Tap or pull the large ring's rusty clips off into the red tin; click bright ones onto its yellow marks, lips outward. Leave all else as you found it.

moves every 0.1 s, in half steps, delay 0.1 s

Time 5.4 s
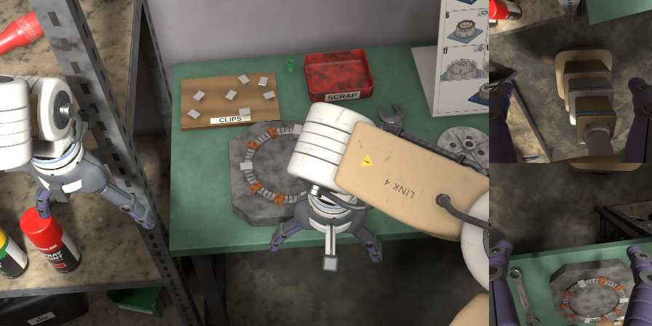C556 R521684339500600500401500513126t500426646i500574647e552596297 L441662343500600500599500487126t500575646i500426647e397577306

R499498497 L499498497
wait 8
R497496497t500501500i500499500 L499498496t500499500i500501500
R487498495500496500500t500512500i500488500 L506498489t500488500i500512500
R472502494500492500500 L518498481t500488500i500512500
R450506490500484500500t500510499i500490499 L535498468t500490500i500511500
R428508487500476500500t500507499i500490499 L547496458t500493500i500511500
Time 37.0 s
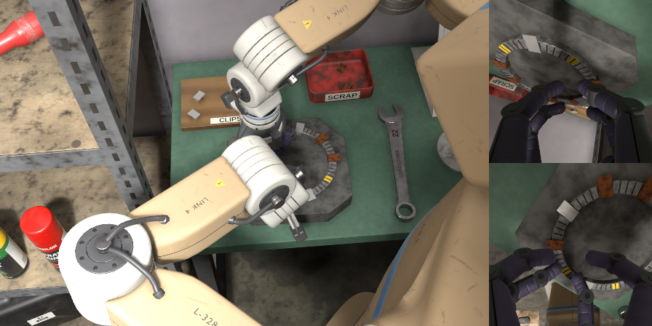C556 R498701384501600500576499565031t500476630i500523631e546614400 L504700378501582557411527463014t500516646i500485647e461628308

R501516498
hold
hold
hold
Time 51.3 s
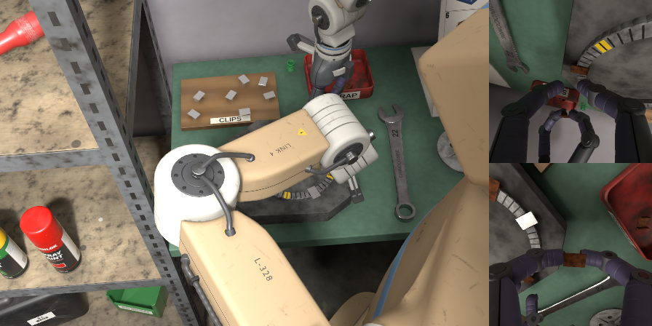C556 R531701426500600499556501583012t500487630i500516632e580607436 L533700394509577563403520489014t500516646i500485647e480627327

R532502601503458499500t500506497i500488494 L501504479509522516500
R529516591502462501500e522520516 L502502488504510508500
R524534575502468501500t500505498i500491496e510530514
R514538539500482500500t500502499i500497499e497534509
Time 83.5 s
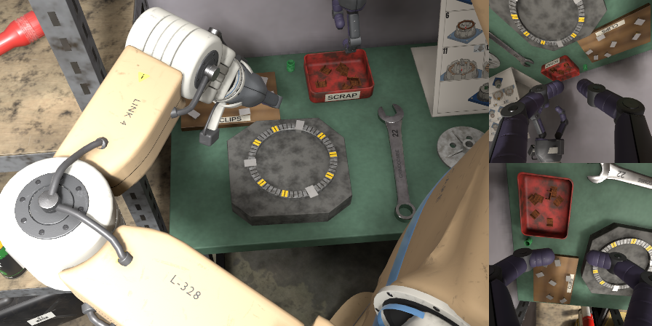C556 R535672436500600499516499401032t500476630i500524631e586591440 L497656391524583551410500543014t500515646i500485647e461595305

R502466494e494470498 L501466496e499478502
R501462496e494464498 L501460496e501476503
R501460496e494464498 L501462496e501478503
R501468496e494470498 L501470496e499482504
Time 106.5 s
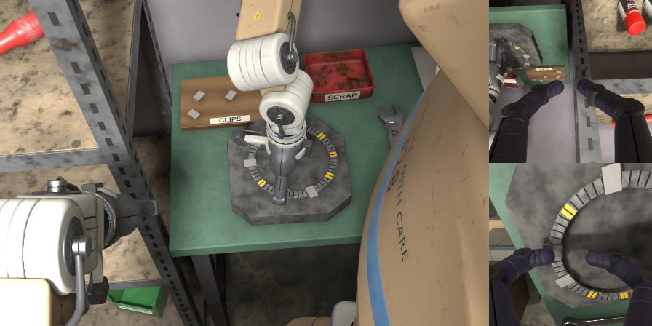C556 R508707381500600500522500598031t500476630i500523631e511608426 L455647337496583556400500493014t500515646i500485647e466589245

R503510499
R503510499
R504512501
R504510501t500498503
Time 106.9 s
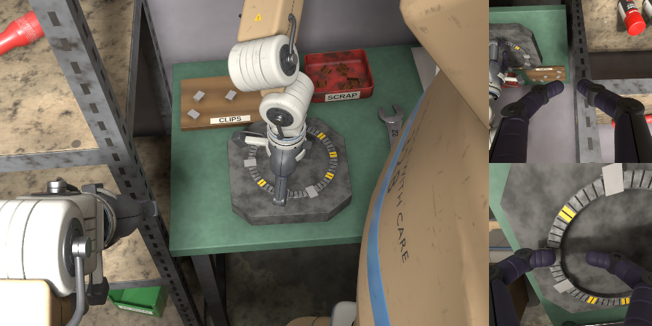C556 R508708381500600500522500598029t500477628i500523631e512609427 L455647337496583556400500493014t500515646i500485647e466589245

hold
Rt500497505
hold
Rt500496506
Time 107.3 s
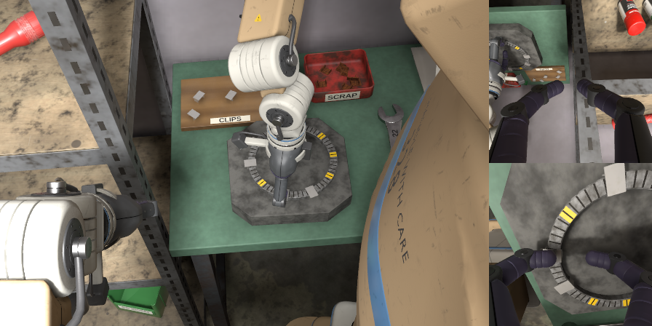C556 R508709381499600499522501598029t500478627i500523631e512610427 L455647337496583556400500493014t500515646i500485647e466589245

R504512501t500496506
R503514503t500495507
R503514503503502499500
Rt500494508
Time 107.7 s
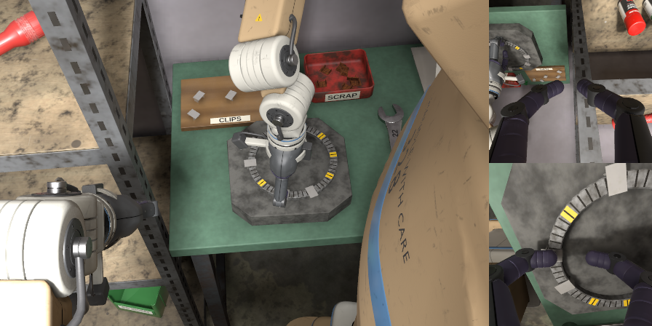C556 R508709381499600499522501598028t500478627i500523631e512610427 L455647337496583556400500493014t500515646i500485647e466589245

Rt500493508
Rt500492509
R504512506t500491509
R502500505
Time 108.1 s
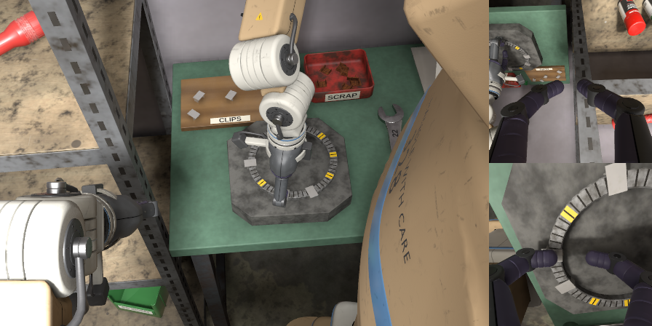C556 R508709381499600498522502597028t500479628i500523631e513610427 L455647337496583556400500493014t500515646i500485647e466589245

R502484505504504499500t500490509e488486491
R495466507503524499500e490470498
R487454512503546499500t500495503
R481462518503570499500t500504496
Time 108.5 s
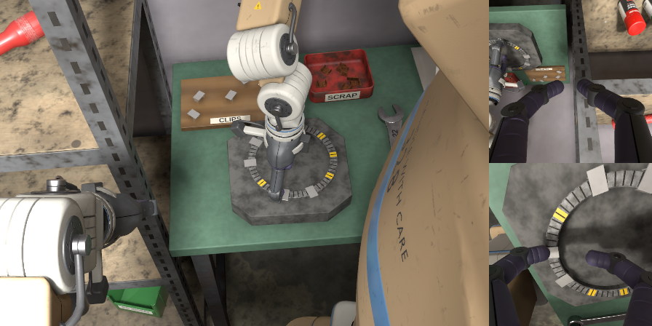C556 R507704383500600499535501594038t500469637i500523631e512606428 L455647337496583556400500493014t500515646i500485647e466589245

R477482523502588501500t500507494
R473494527500594500500t500506494
R475498529500594500500
R475496529502594501500
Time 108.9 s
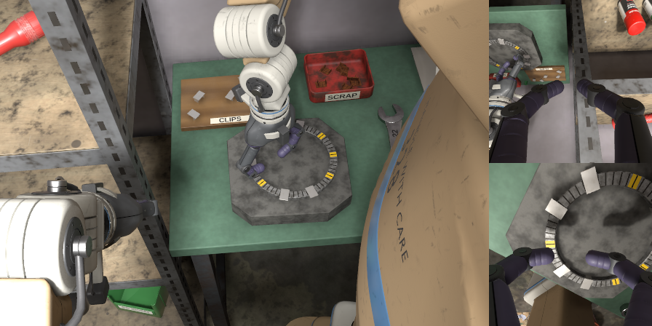C556 R501700389500600500585500553031t500476631i500523631e515603432 L455647337496583556400500493014t500515646i500485647e466589245

R473496527500594500500
R473498527500596500500e508498507
R473498527502594501500e503498503
R473496527502594501500e505502504
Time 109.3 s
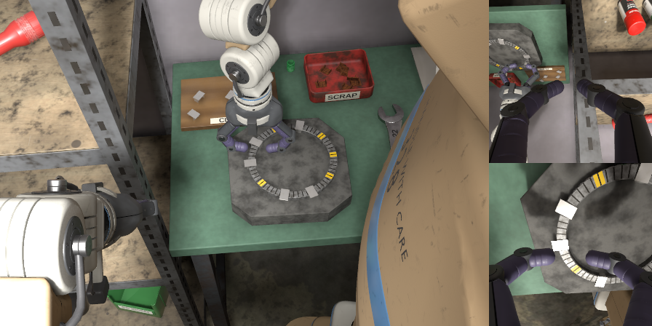C556 R495700395500600500599500483031t500476630i500523631e518603434 L455647337496583556400500493014t500515646i500485647e466589245

R473496527500594500500e505502504
R473498527500596500500
R473498527502594501500
R473496527502596501500
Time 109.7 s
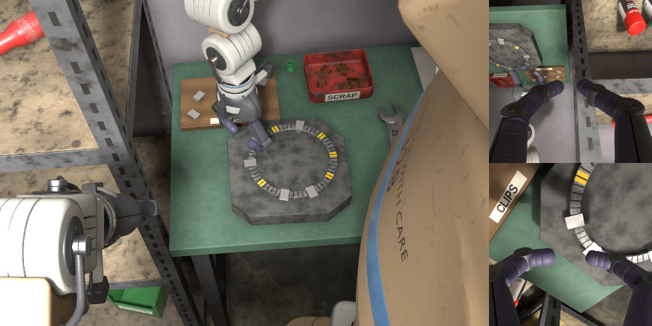C556 R489700402501600500562499422031t500476630i500523631e519603436 L455647337496583556400500493014t500515646i500485647e466589245

R473496527501594503500
R475498527501594503500
R475496527500596500500
R473496527500596500500
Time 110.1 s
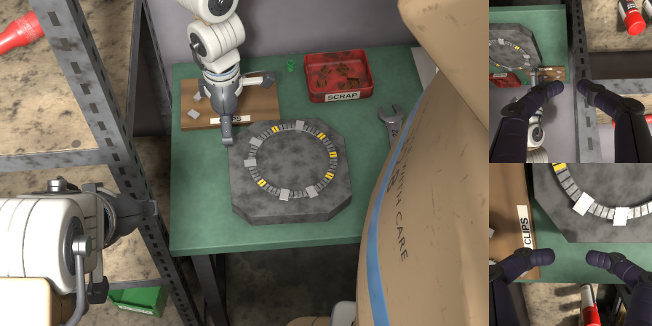C556 R482700408500600500495500400031t500476630i500523631e521605436 L455647337496583556400500493014t500515646i500485647e466589245

R473498527502594501500e492502493
R474498525502594501500
R473496527502594501500
R475496527500594500500
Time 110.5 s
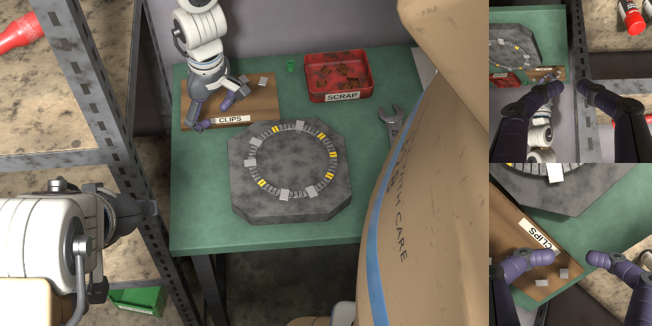C556 R476700415501600500429500429031t500476630i500523631e519607435 L455647337496583556400500493014t500515646i500485647e466589245

R475496527499594502500
R474496525502594501500
R474496525502596501500
R473498527502596501500
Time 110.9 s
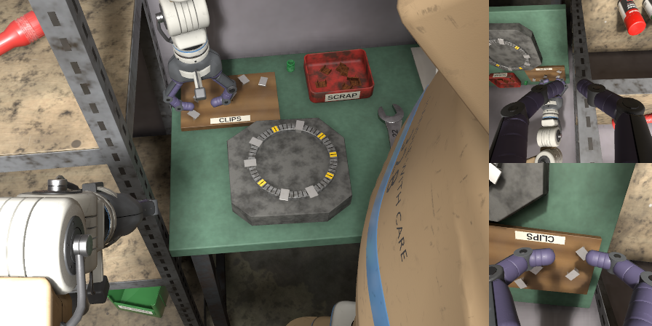C556 R469700421500600499400500494031t500476630i500523631e517609432 L455647337496583556400500493014t500515646i500485647e466589245

R476504525502592501500
R480522520502580501500
R486538516502560501500
R490540509501536503500
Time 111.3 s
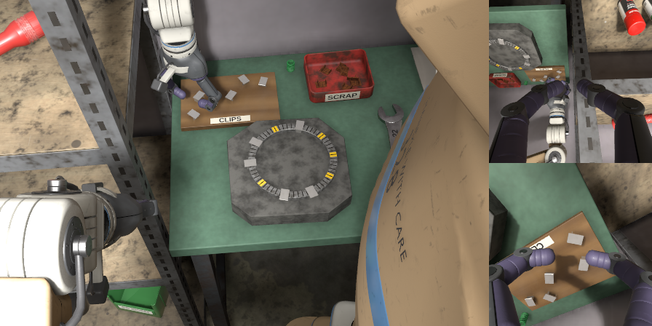C556 R464704427501600500417501555031t500476630i500523631e513612427 L455647337496583556400500493014t500515646i500485647e466589245

R499532502
R503516497
hold
R505496498
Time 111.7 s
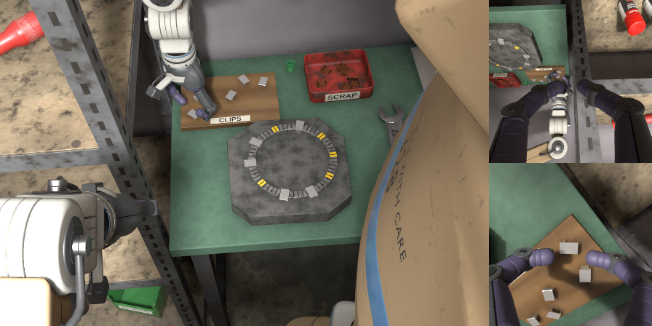C556 R463711428500600500423500564031t500476630i500523631e511617422 L455647337496583556400500493014t500515646i500485647e466589245

hold
hold
hold
R506494496
hold
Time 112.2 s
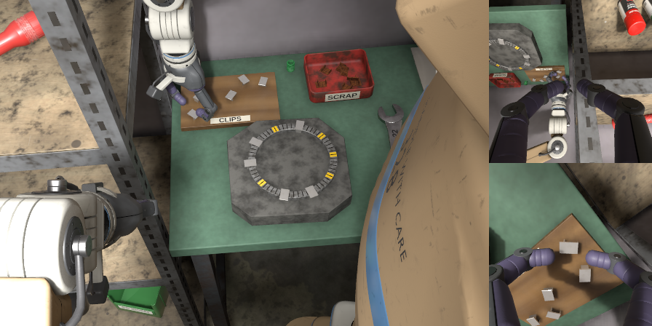C556 R463710428500600500423500563031t500476630i500523631e511617423 L455647337496583556400500493014t500515646i500485647e466589245

R506494496
hold
hold
R504510495499500497500
R505524493498498495500
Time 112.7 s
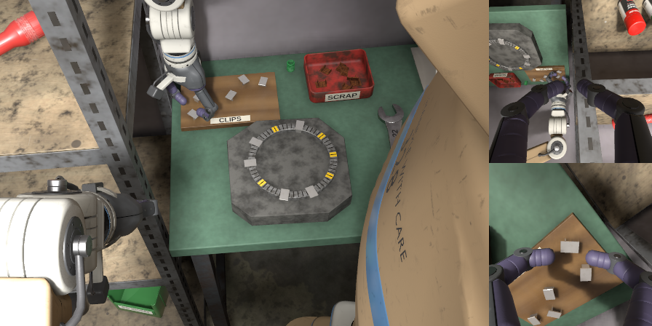C556 R463710428500600500423500563031t500476630i500523631e512616423 L455647337496583556400500493014t500515646i500485647e466589245

R504524495
R503516497500500500500
R506508496
R506502496
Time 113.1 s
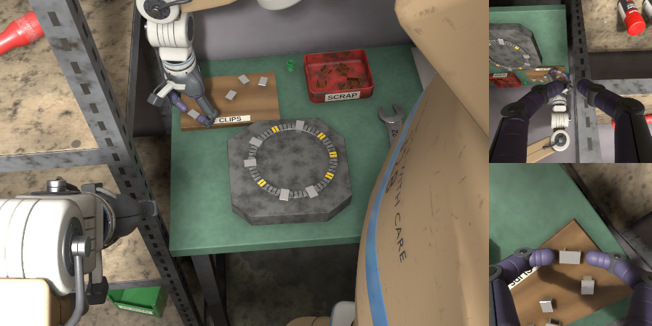C556 R463716427502600498422503563031t500476630i500523631e507619415 L455647337496583556400500493014t500515646i500485647e466589245

hold
Ri500501501
Ri500499500
Rt500502499i500495499
Rt500503499i500494499
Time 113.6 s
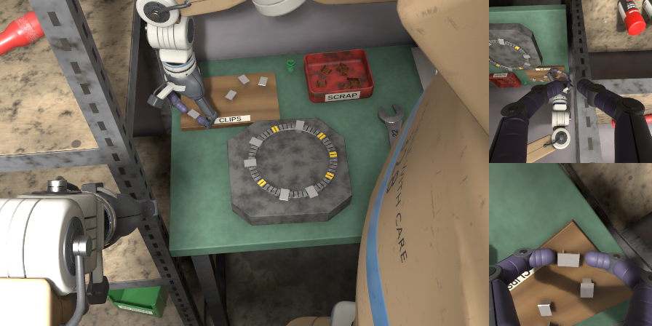C556 R463716428502600499422502563030t500476630i500522629e506620414 L455647337496583556400500493014t500515646i500485647e466589245

R508488495t500503499i500494499
R508474495t500503499i500496499
R513450494500498500500t500503499i500497499
R523426489500494500500t500503500i500497500e534460565
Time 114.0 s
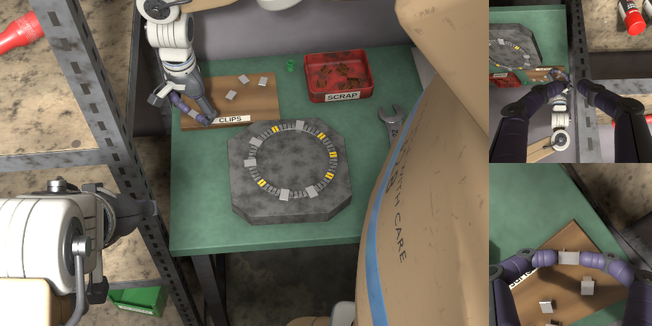C556 R463715427502600499422502563020t500479629i500516628e508619417 L455647337496583556400500493014t500515646i500485647e466589245

R531430486500492500500t500503502i500498503e535464557
R523464489t500503502i500498503
Rt500504501i500497502
R501498496498500499500t500504500i500495500
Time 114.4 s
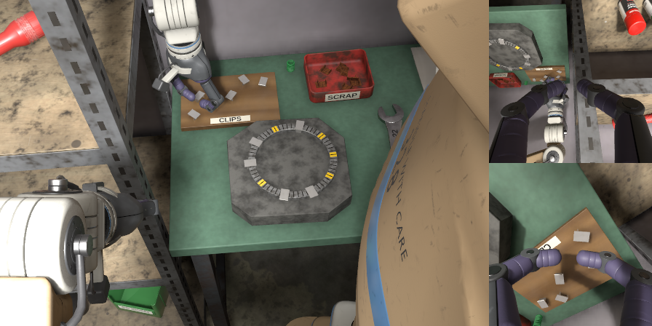C556 R467703426501600499420502560014t500483630i500514630e515613429 L455647337496583556400500493014t500515646i500485647e466589245

Rt500504500i500495500
R505496498t500504500i500495500
Rt500504500i500495500
Rt500504500i500496500
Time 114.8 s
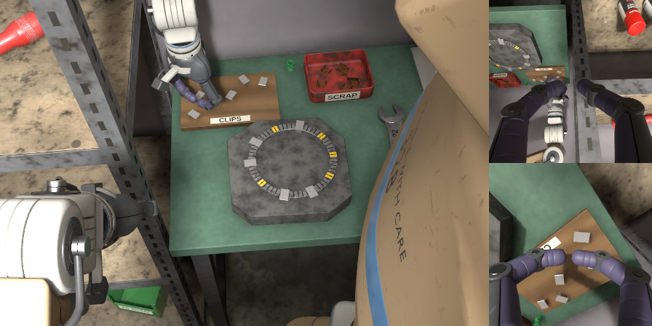C556 R467703426502600498420502560004t500488630i500508631e515613429 L455647337496583556400500493014t500515646i500485647e466589245

Rt500499500i500502500
R498506499502502501500t500486500i500517500
R490518503t500485500
R488526504503504503500i500513500
